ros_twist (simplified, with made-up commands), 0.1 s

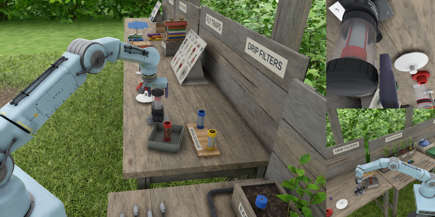R 774 36 142, 18 9 -98, -47 88 -1, 69. Camera -60 -641 669, 71 51 -49, 59 -81 1

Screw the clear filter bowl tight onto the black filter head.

twist: {linear: {x: -0.041, y: -0.040, z: 0.005}, angular: {x: -0.01, y: 0.00, z: 1.76}}
gripper: {position: 0.070}
